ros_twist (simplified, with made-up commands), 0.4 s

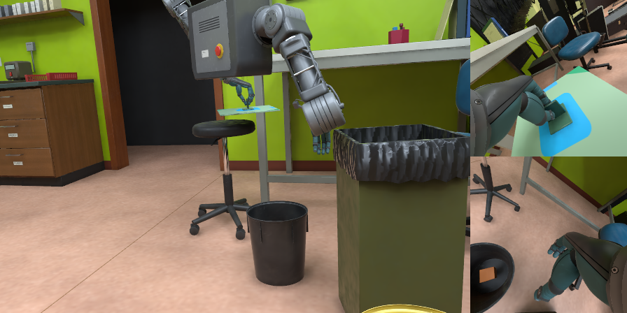R 276 -128 494, -23 -17 -96, 78 55 -29, 81, tips 15 -1 124, 21 95 125, 4 95 125, -12 96 122. L 322 417 662, 14 -8 -99, -88 44 -16, 0, tips 15 -40 124, 20 -54 126, 4 -55 125, -13 -48 121. Base. Camera -768 -1245 792, 51 84 -20, 85 -53 -7

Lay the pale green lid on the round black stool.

right_twist: {linear: {x: -0.147, y: 0.079, z: -0.143}, angular: {x: -0.03, y: 0.01, z: 0.69}}
right_gripper: {position: 0.081}
right_thumb: {thumb_x: 0.000, thumb_y: 0.000, thumb_z: 0.000}
right_index: {index_x: 0.000, index_y: 0.000, index_z: 0.000}
right_middle: {middle_x: 0.000, middle_y: 0.000, middle_z: 0.000}
right_ring: {ring_x: 0.000, ring_y: 0.000, ring_z: 0.000}
left_twist: {linear: {x: -0.093, y: 0.207, z: 0.024}, angular: {x: 0.00, y: 0.01, z: 0.32}}
left_gripper: {position: 0.000}
left_thumb: {thumb_x: 0.000, thumb_y: 0.000, thumb_z: 0.000}
left_index: {index_x: 0.000, index_y: 0.000, index_z: 0.000}
left_middle: {middle_x: 0.000, middle_y: 0.000, middle_z: 0.000}
left_ring: {ring_x: 0.000, ring_y: 0.000, ring_z: 0.000}
cmd_vel: {linear: {x: 0.000, y: 0.000}, angular: {z: 0.000}}
